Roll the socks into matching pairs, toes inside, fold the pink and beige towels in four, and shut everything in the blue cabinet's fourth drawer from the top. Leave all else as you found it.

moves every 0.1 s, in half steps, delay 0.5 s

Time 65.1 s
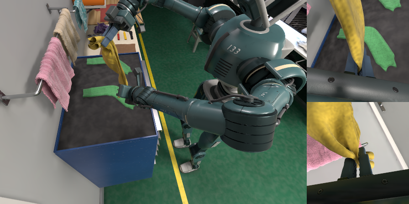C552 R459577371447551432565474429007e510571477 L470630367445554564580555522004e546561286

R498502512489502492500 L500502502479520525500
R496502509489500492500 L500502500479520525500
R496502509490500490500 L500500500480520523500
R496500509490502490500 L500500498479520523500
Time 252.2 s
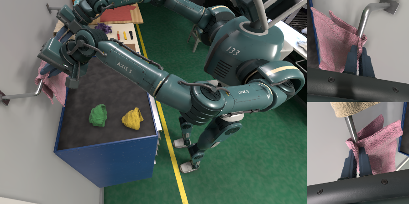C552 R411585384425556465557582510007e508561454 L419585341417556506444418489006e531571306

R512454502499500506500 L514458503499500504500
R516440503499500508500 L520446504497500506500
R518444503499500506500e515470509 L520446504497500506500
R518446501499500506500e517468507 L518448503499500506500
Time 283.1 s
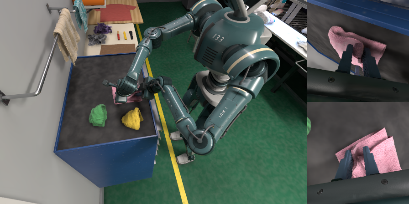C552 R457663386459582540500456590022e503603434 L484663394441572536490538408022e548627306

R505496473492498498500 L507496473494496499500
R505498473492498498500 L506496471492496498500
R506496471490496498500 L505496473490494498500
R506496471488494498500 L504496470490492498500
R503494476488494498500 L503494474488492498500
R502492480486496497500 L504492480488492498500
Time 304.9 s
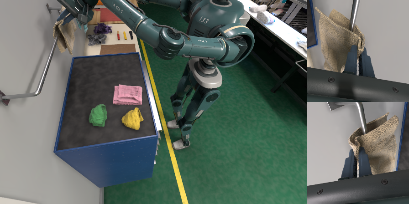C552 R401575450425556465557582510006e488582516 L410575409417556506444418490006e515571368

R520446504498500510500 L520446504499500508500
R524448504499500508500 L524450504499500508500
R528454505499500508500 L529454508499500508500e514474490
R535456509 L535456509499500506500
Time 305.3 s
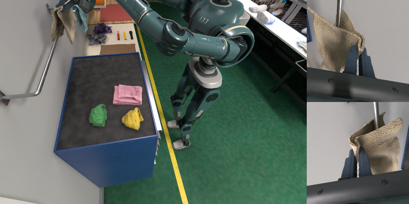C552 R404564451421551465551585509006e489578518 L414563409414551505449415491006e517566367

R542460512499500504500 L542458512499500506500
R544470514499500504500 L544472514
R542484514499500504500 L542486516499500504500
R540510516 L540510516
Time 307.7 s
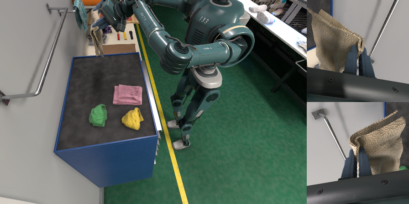C552 R428590463422551464551585509006e497595544 L437589421414551505449415490006e521575354

R491546502505504495500 L491548496498496491500
R491546502505504495500 L491544496499496494500
R491544502503504494500 L491544496499496494500
R491544502503504493500 L489544494499496494500
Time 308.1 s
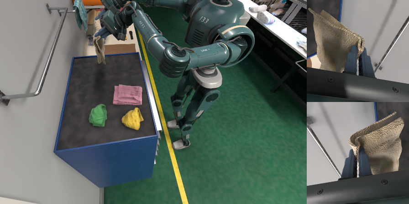C552 R428600463423554467554583510006e498598546 L437599421416554503445417490006e520578354

R489542502503504493500 L487542493497496493500
R488542500505504495500 L487540493498496491500
R490538500505502495500 L487536493499496494500
R494522501e498500498 L493524497501498496500
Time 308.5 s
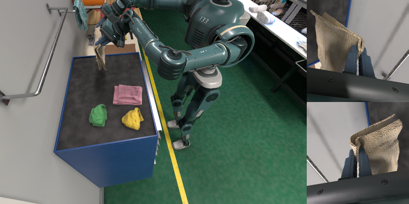C552 R426610464424559471558581511006e498602545 L436609421419559500441420489006e518583356

hold
hold
hold
hold
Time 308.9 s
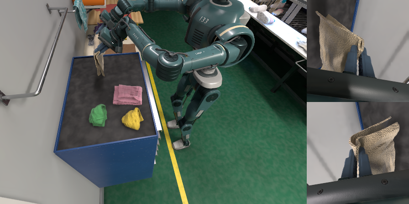C552 R424621464427563475563577511006e498605543 L432620419423563497437423488006e517586358

R500500500
hold
hold
hold
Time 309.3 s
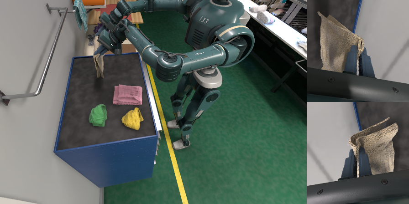C552 R423622464427564476563576512006e497605543 L432622419423564496437424488006e517588359

hold
hold
R502510502 L500512498
R504522503500500498500 L502524498498500498500
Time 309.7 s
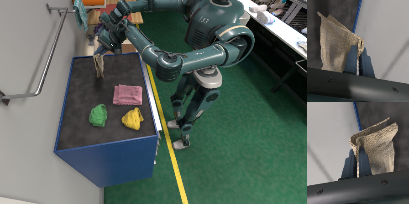C552 R423622464427564476563576512006e497605543 L432622419423564496437424488006e517588359

R504526503 L504530501499500496500
R506524503501500496500 L506526501e498506500
R512522502 L510524502500500498500e501502496
R520520504 L518520501501500496500
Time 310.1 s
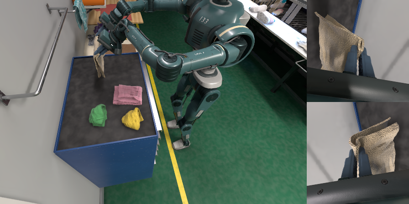C552 R423622464427564476563576512006e497605543 L432622419423564496437424488006e517588359

R528520505501502496500 L528520503
R531520506 L531520506501500496500
R531518506501500496500 L531520506
R531520506 L531520506501500496500
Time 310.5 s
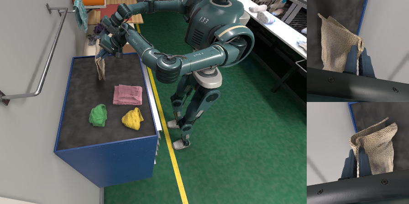C552 R424628465428566476565575512006e498607543 L433628419424565496435425488006e517590359

R529520506501500496500 L529520506
R528520505501500496500 L528520505501500496500
R528522505501500496500e510500514 L528522503
R528522503501500496500 L526522503499500496500
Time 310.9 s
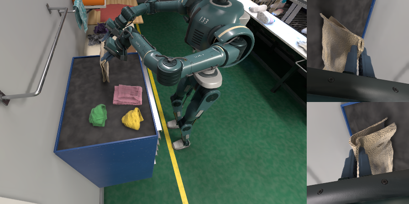C552 R431632466429567477566574512006e500609546 L439632420426567497434426488006e517591357

R526520503501500496500 L526522505499500496500
R526522505501500496500 L526522505501500496500
R526524505501500496500 L526522505501500496500
R528524505501500496500 L526522505501500496500
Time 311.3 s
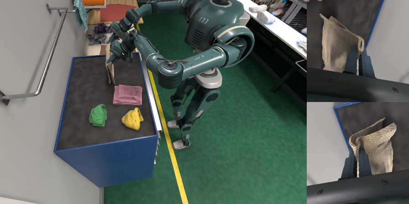C552 R437636467431569477568572512006e503611549 L445636421427569497432428487006e518594355

R528522505501500496500 L528524505501500496500
R526522505 L526524505
R524522504501500496500 L526522505501500496500
R526524505 L526524505
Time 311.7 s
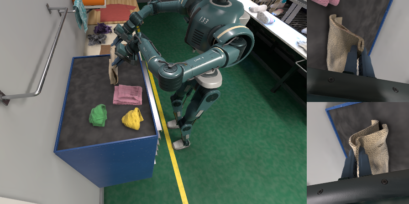C552 R443641468433570477570571512006e505612551 L451641422429570497430429487006e519596354

R526524505501500496500 L526524505501500496500
R526524505 L526524503
R526524505501500496500 L526524503501500496500
R526524505 L526524505
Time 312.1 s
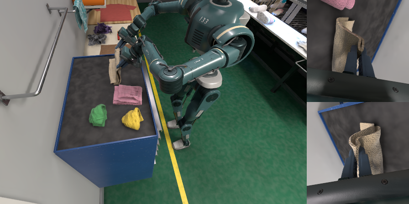C552 R448646469434572477571569512006e507614553 L457646423430572498429431487006e520599354

R526524503e508500510 L524524504
R524522503501500496500e507500507 L524524504499500496500
R522520504e507504505 L522522504
R522522504501500496500 L522520504501500496500e499504504
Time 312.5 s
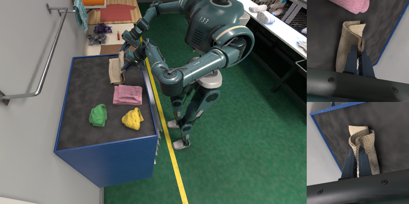C552 R454651470436573478573567513006e510616555 L463651424432573498427432487006e521601353

R522522504501500496500 L522520504501500496500
R522520504501500496500 L520520504501500496500
R520520504501500494500 L520522504501500496500
R520520504 L520520504501500496500
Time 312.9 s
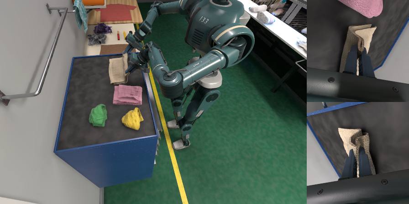C552 R459656471437575478574566513006e511616556 L468656425434575498426434487006e521604353

R518520503501498496500 L518520503501500494500
R516518503501498496500 L516518503
R510510502 L510510502
R504504501 L504504501
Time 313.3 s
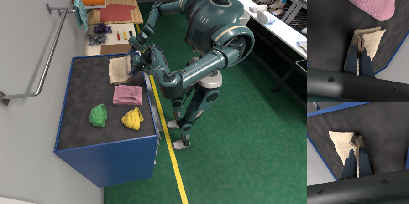C552 R464661472439576478576564513006e513618558 L472661426436577498424436486006e521606354

hold
hold
R500500500500500500514 L500500500500500500514
hold
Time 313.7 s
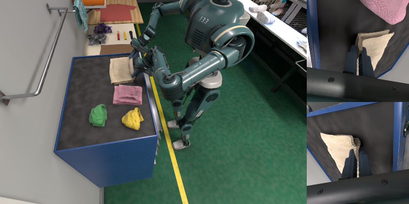C552 R468665473442578478577562514006e515619559 L476665427438578499423438486006e522609354

hold
hold
hold
hold
hold
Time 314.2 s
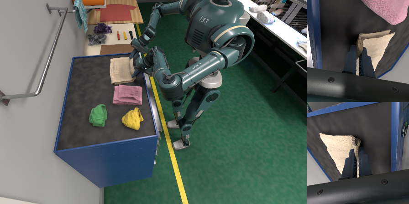C552 R468665473441578478577562514008e515619559 L476665427438578499423438486012e522609354

R508498501 L508498501
R516496503 L516496503
R518496503 L518494503
R516494501500502500505 L516494503500500500505
R512490500 L512492502
R508488501 L508488501
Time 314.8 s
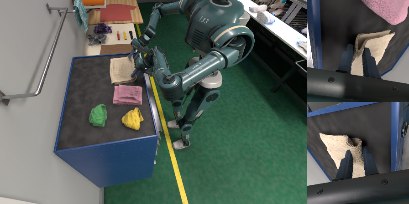C552 R468665473442578478577562514020e515619559 L476665427438578499423438486020e522609354

R506482501 L506480501
R506474501 L506474501
R504468501 L506468501
R502464500 L502466500
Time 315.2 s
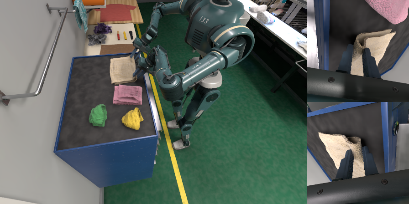C552 R471664473441578478577562514023e516619560 L480664428438578499423438486024e522609354

R500476500e492484500 L500476500
hold
R500500500
hold
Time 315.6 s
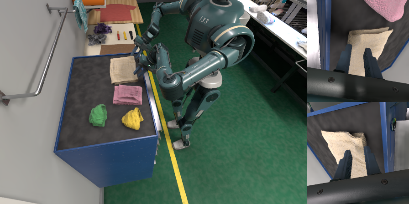C552 R473660474441578479577562513025e516618560 L481660428438578499423438486025e522607354

R498500500502498500521 L500500500500498500521
R481492503506488499500 L500492502506488501500
R463484503512478500500 L499484504514478501500
R455480504514472503500 L499484506516474501500
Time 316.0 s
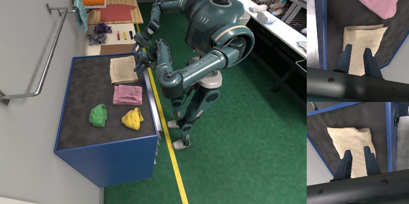C552 R473655474441578479577562514025e515615560 L482655428438578499423438486025e521605353

R458484504516472503500 L499484508516472503500e491504517
R460486505516472503500 L496486511516472503500
R463488503516472501500 L495486513516472503500
R465490502516474501500 L497490518516472503500
